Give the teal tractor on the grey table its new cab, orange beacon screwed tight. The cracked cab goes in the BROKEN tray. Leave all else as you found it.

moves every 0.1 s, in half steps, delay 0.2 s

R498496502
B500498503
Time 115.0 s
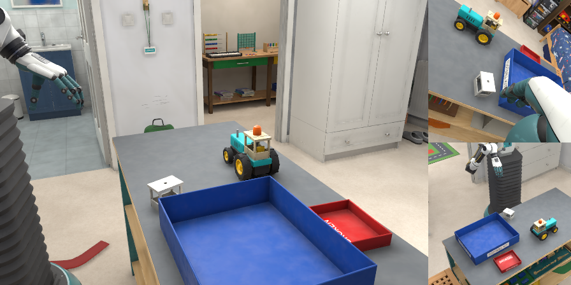C522 R403562474500600500599500516096t515488623i521606624m504606625r487607622l472604602e358568418

B501494510
B503488519
B504481529
B505475539
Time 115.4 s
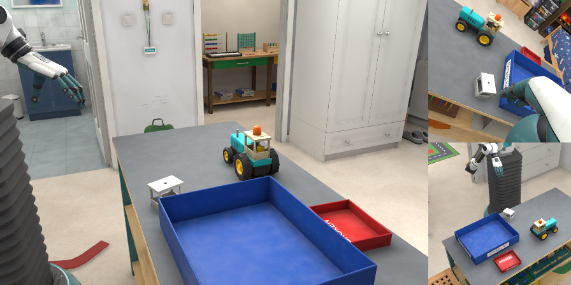C522 R405562475500600500598500519096t515488623i521606624m504606625r487607622l472604602e361568417

B507470549
B509465557
B510460564
B511456570
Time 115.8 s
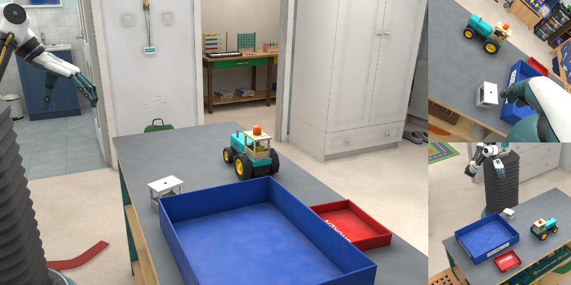C522 R414562478500600500595500532096t515488623i521606624m504606625r487607622l472604602e378568414

B512454575
B513451579
B513449582
B513448584
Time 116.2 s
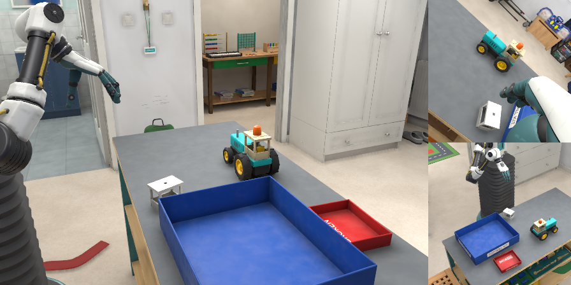C522 R426562484500600500587500549096t515488623i521606624m504606625r487607622l472604602e398568415

B514449584
B514449582
B514450582
B512452578
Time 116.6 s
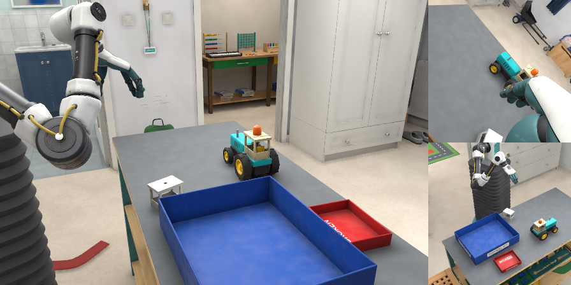C522 R439562495500600500573500568096t515488623i521606624m504606625r487607622l472604602e429568422

B511455572
B510458568
B510463561
B508467554
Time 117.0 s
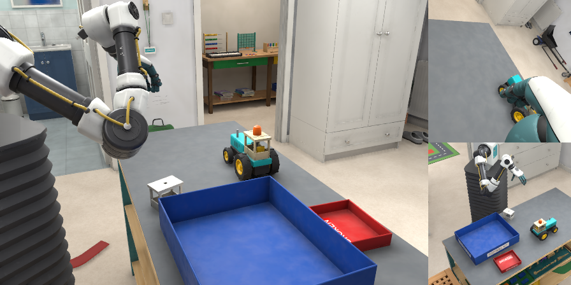C522 R448562509500600500556500583096t515488623i521606624m504606625r487607622l472604602e455568436

B506472544
B505477536
B504484526
B502491516
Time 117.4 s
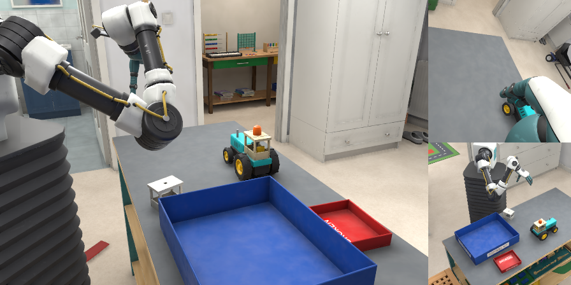C522 R453562519500600500543500590096t515488623i521606624m504606625r487607622l472604602e471569449

hold
hold
R494496500
hold
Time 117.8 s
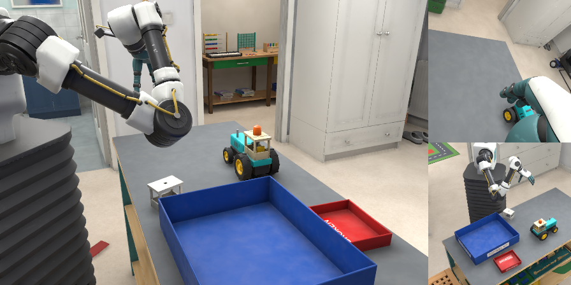C522 R453562522500600500539500592096t515488623i521606624m504606625r487607622l472604602e476569454

hold
R500498500 E497502
E479513
E448532
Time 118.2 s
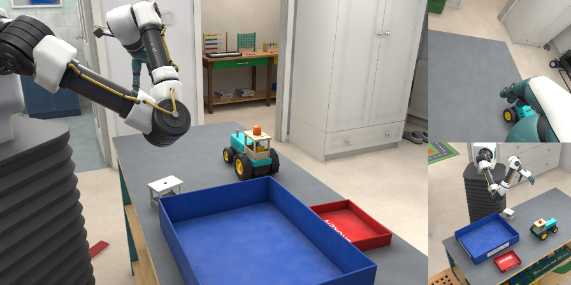C522 R453562521500600500539500592096t515488623i521606624m504606625r487607622l472604602e476568453

E417552
E398564
E400563
E424548
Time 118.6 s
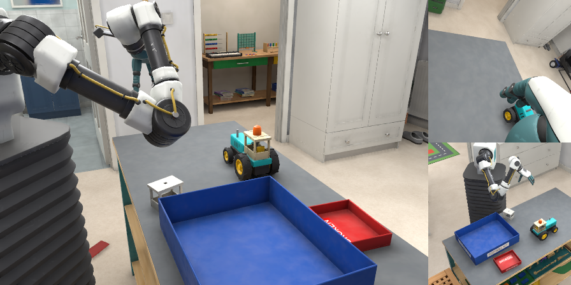C522 R453562522500600500539500592096t515488623i521606624m504606625r487607622l472604602e476568453

hold
hold
hold
hold
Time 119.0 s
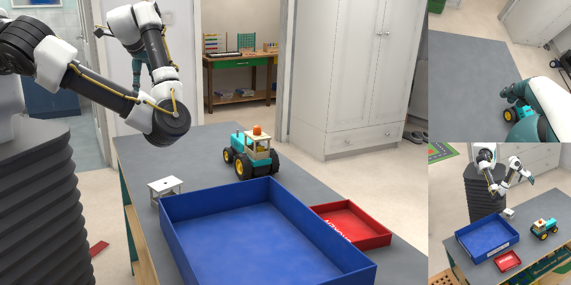C522 R453562522500600500539500592096t515488623i521606624m504606625r487607622l472604602e476568453

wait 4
Ri501500500r500492501l500499501
Ri502500500m501500500r500462496l502480507
Rm502500500r502437471l505448499
Ri502500500m502500500r502445450l507437472
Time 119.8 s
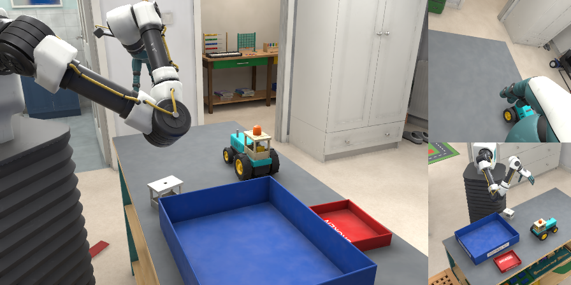C522 R453562522500600500539500592096t515488623i521606624m504606625r487605622l472604602e476568453

Rr502471450l505457452
Rr501494471
Rl500500480
Rr501501497
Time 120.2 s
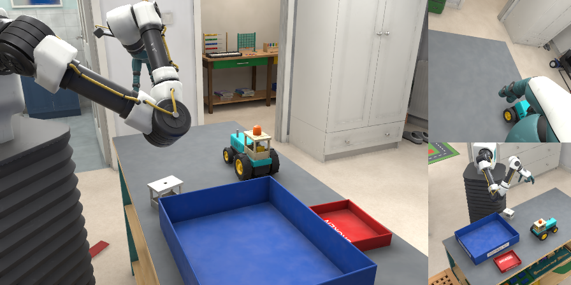C522 R453562522500600500539500592096t515488623i524605624m506606625r489540572l479538571e476568453

R496494505505502505500t500511501i500485501m500488500l501500498
R496488515510508515500t500512501
R496482530518514530500t500513501i500487500m500488500
R498472543525522543500t500512500i500491500m500488500
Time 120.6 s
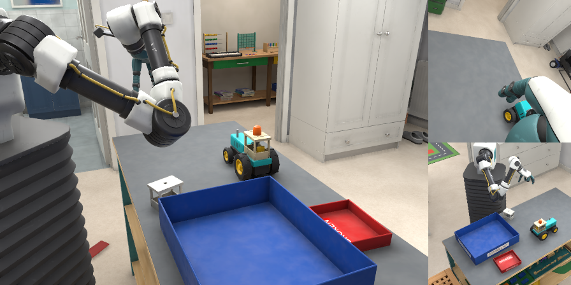C522 R453562522498600501540500592096t515490624i524602625m506604625r490540566l478539560e476568452

R500460550533530561500t500506500i500495500m500490500
R503444557538536577500t500505500i500496500m500495500
R509432555538540588500t500504500m500499500
R517428551535540591500t501516499i499493500m500494499r499500498l500500498
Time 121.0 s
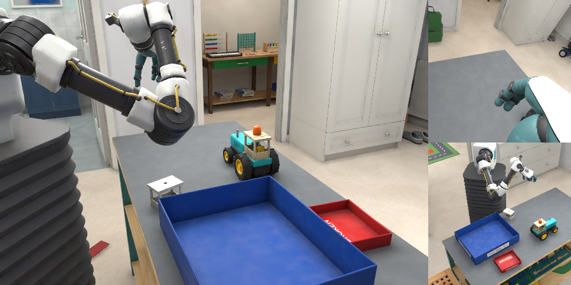C522 R452557531471594519553499585066t515506624i524586626m506587625r491541566l479539560e480564447

R527426545532540594500t500505500i500497500m500497500r500500499l500500499
R536424541530540598500t501515499i499492500m500491499r500500498l500500498
R545426538528538599500t499493500i500503500m500502500r500500501l500500501
R551434533527534597500
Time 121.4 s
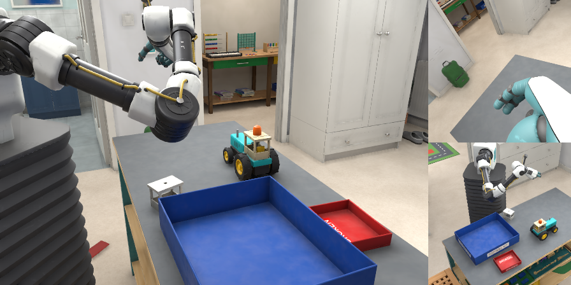C522 R455539544430544556570526567051t516515624i523581625m506582625r490540565l479539559e483557435

R558442531529532597500
R563450526529530597500t500496500
R568460523529526596500
R572466518533524597500
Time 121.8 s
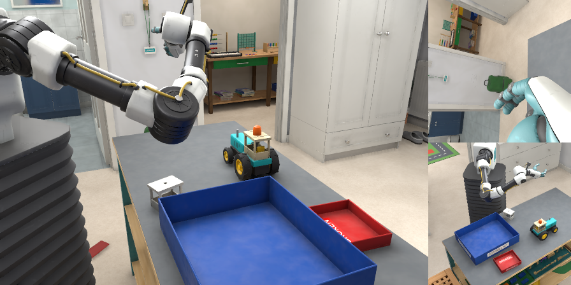C522 R467524551437482575554559559059t515510624i523583625m506584625r490540566l479539560e482559432

R580472512537522598500
R586478506541522599500
R584486499540522592500
R571494493538518577500
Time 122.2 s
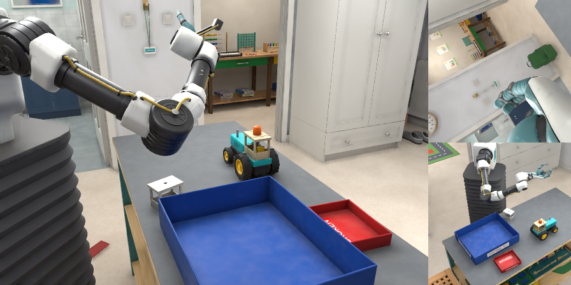C522 R483516554473439574523571567059t515509624i523584625m506584625r490540566l479539560e479565434

R561498490535516562500
R551500489531514552500
R539498488528510541500
R530500490524508532500e475528522
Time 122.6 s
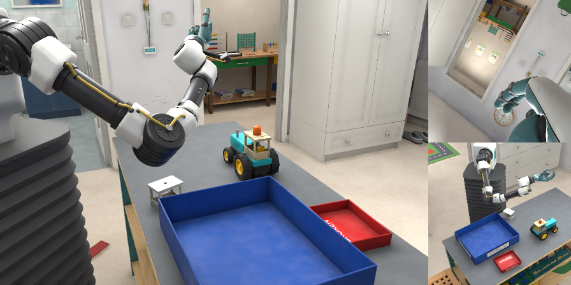C522 R501515553524420555495556583059t515509624i523584625m506584625r490540566l479539560e473574439

R528502489521508529500e461540535
R526502489521508529500e455544541
R526500491520508531500e464532538
R524500490520508531500e488510520
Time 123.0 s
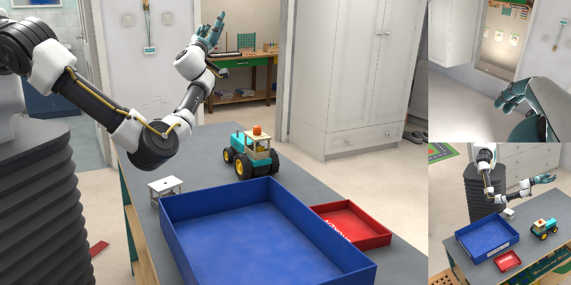C522 R512517549550422537487536593059t515509624i523584625m506584625r490540566l479539560e465582446

R522498489522508527500e503494505
R522500488524506525500
R520502487524504525500
R520502487522504525500
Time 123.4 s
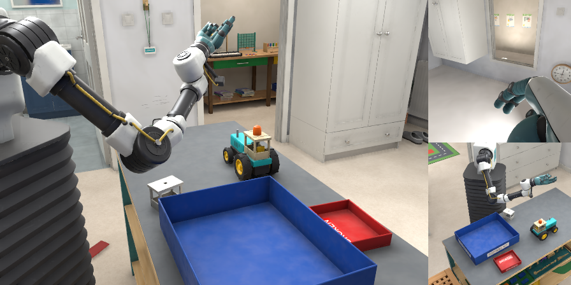C522 R518518547566429524487521597059t515509624i523584625m506584625r490540566l479539560e464583448

R524506488525506530500
R540514482543508547500
R555524476561512565500
R561532474571512572500
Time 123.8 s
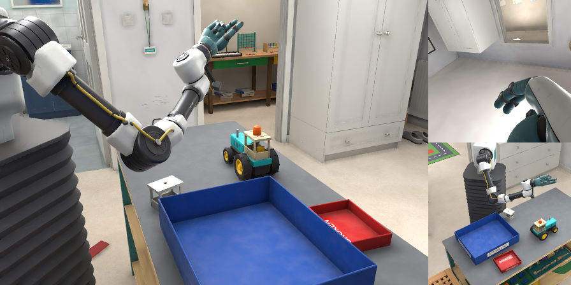C522 R524520544579440511488502599059t515509624i523584625m506584625r490540566l479539560e462584451

R560540478575514571500
R557546481579518572500
R555552482581520573500
R549556487576524569500
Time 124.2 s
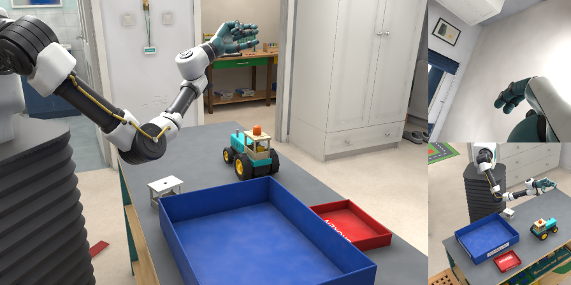C522 R537529539598486485507455589059t515509624i523584625m506584625r490540566l479539560e458584463

R543556489573528564500
R533558493569534563500
R527562493567540565500
R519564493564548566500
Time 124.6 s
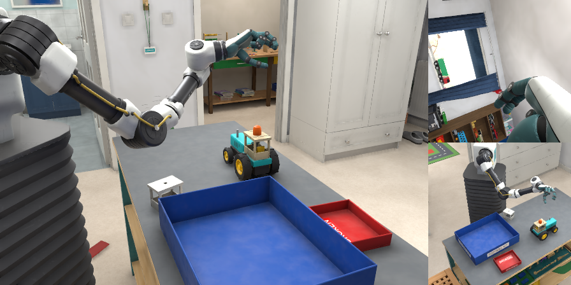C522 R548543536587544478549429550059t515509624i523584625m506584625r490540566l479539560e457579476

R508562492559556564500
R493558488550564564500
R478552483545570563500
R465540478534568555500
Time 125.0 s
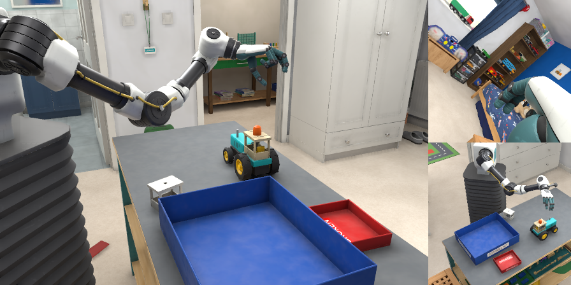C522 R551559535550586486586450498059t515509624i523584625m506584625r490540566l479539560e460567488

R461526476523558542500
R466512482515540529500
R475504487508526517500
R486500492504512507500
